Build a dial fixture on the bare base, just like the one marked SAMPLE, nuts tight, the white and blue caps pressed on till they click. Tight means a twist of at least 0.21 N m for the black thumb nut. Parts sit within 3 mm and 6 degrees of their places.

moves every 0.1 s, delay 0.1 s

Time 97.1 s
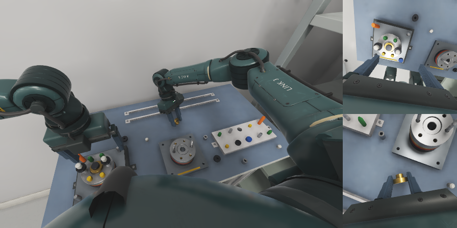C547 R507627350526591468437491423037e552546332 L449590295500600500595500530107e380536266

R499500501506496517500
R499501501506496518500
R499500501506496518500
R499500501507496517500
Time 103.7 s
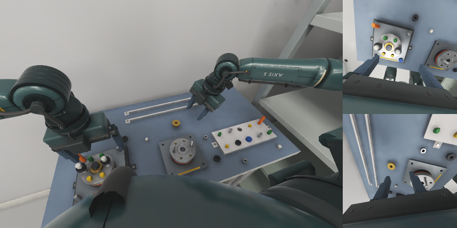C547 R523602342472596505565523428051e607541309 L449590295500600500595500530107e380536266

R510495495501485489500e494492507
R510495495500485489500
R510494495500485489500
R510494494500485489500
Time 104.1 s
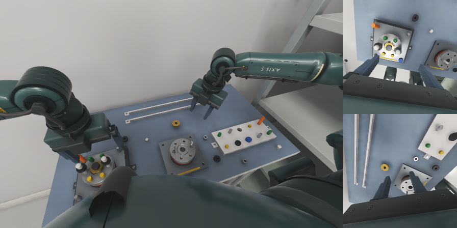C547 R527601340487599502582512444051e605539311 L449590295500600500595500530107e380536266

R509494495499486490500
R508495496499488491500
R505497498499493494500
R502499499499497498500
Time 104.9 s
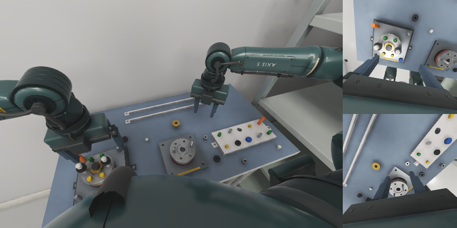C547 R531598338500600499593499462051e601537314 L449590295500600500595500530107e380536266

R474523513
R469527516
R467529517e465510520
R466530518e464511518
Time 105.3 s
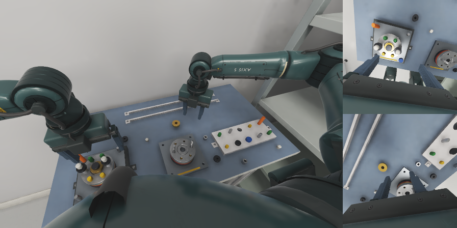C547 R520608344501600498593499462051e592540321 L449590295500600500595500530107e380536266

R468528517e465511515
R472526514
R480522510
R489517506
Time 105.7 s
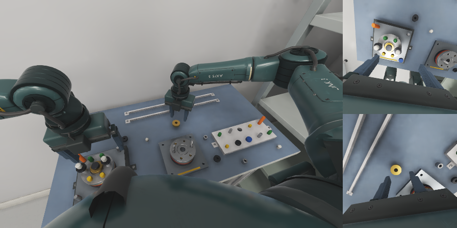C547 R507619350501600498593499462051e577544328 L449590295500600500595500530107e380536266

R495512503
R498509501
hold
hold
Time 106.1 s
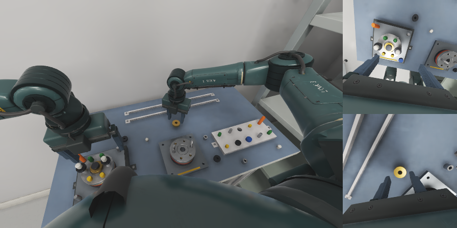C547 R505624352501600499593499462051e573547329 L449590295500600500595500530107e380536266

hold
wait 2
R502509501
R503518501
R503521501
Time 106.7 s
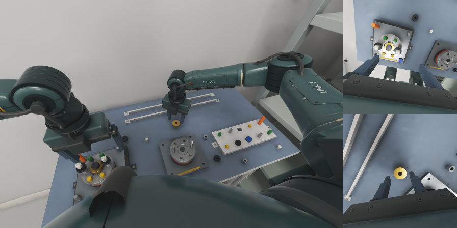C547 R506627352500600499593499462051e573548329 L449590295500600500595500530107e380536266

R501515500
R500508500
hold
hold
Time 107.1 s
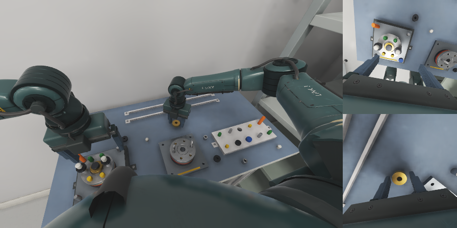C547 R506632352500600499593499462051e573551328 L449590295500600500595500530107e380536266

R500500500500500500460
R500500500500500500460
R500500500500500500460
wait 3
R500500500500500500460
R500500500500500500490
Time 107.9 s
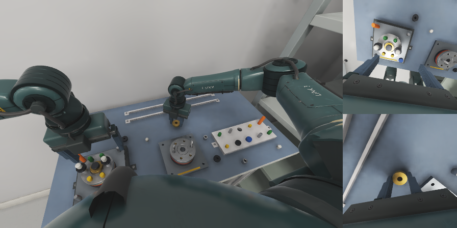C547 R506632352500600499593499462037e572551328 L449590295500600500595500530107e380536266

R500500500500500500490
R500500500500500500490
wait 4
R501488494
R502476487
R503467475
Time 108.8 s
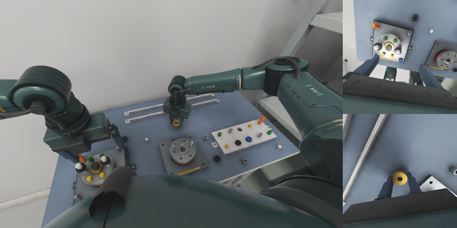C547 R506629350500600499593499462037e573551328 L449590295500600500595500530107e380536266

R505466463
R506465456
R506465456
R506466455
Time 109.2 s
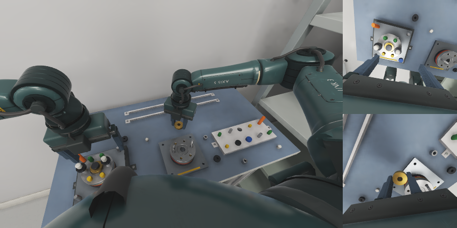C547 R508615335500600500593500462037e580544326 L449590295500600500595500530107e380536266

R506471455e509485498
R505489458e503492499
R504510464
R502522477
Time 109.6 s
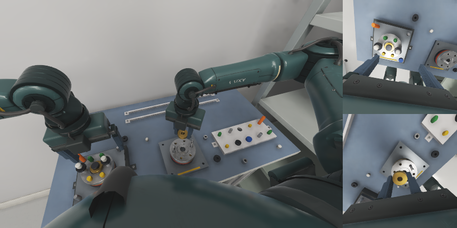C547 R510606318501600500593499462037e584539325 L449590295500600500595500530107e380536266

R501525490500500500500
R501519499
R500513500
hold
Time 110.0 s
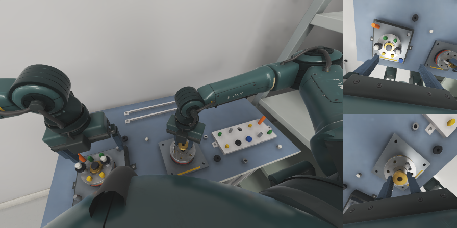C547 R511615314501600500593499462037e583544325 L449589295500600500595500530107e380536266

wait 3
R500500500
hold
hold
R500503500
R501506500
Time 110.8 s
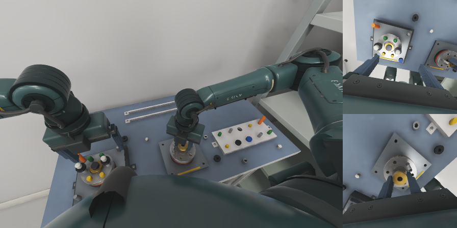C547 R511616314501600500593499462037e583544325 L449589295500600500595500530107e380536266

R500508500
R500508500
R500509499
R500509499
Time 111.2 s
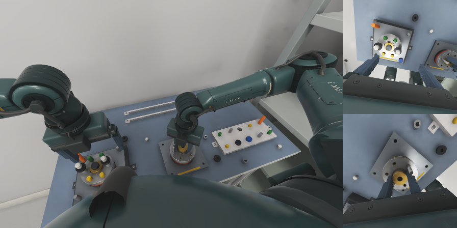C547 R511619314501600500593499462037e583546325 L449589295500600500595500530107e380536266

R500505500
hold
R500501500
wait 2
R500501500500500500515
R500501500500500500508
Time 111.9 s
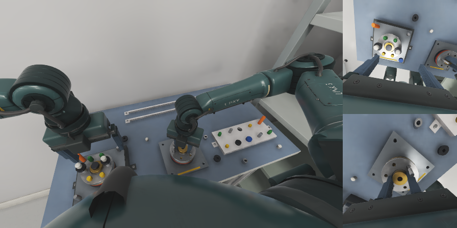C547 R511621314501600500593499462037e583547325 L449589295500600500595500530107e380536266

hold
hold
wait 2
R500487500
R501472500
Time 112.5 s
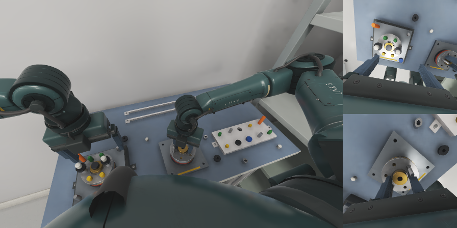C547 R511621314501600499593499462045e583547325 L449589295500600500595500530107e380536266

R504457501
R510453502500500500492
R526464505e530479484
R541483508
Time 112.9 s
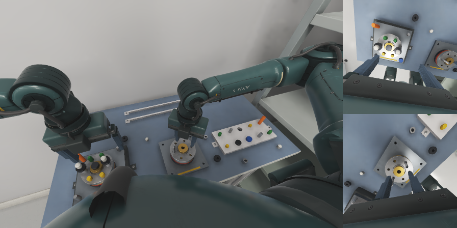C547 R513606314500600500593500462041e587540324 L449589295500600500595500530107e380536266

R549503509
R551516509
R550522509
R550523509
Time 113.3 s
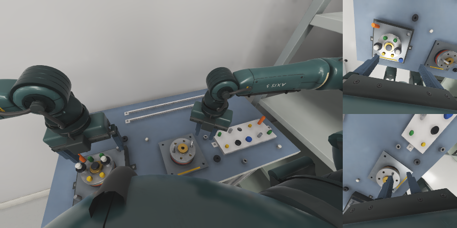C547 R531605317500600499593500462037e606539310 L449590295500600500595500530107e380536266

R550524510
R550524510
R549523510
R547521509
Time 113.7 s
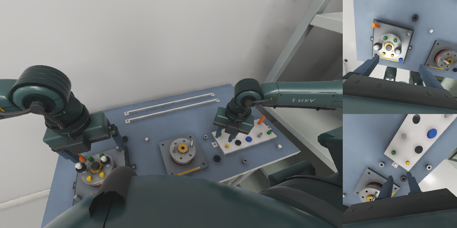C547 R552615321500600499593500462037e619541293 L449590295500600500595500530107e380536266

R539518507
R528513505
R517508504
R511505503
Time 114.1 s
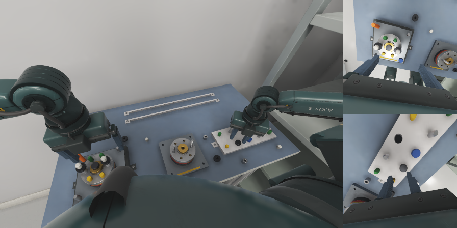C547 R568622324500600499593500462037e624541282 L449590295500600500595500530107e380536266

hold
R502501500
hold
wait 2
R500509500
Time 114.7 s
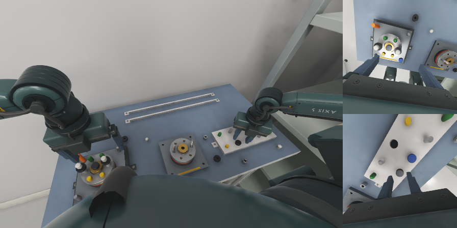C547 R571624325500600499593500462037e625541280 L449590295500600500595500530107e380536266

R501517500
R501519500
R500514500
R500508500
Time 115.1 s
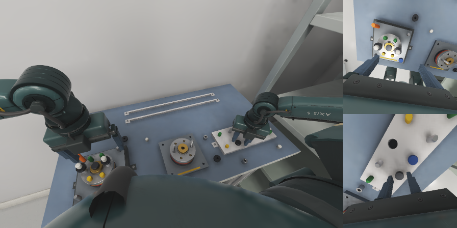C547 R571629324500600499593500462037e624541282 L449590295500600500595500530107e380536266

hold
hold
R500500500500500500463
hold
hold
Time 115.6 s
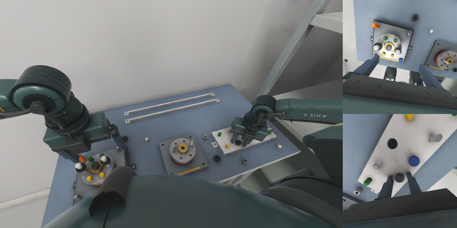C547 R571631325500600499593500462035e624542283 L449590295500600500595500530107e380536266

hold
hold
hold
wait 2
R500488500
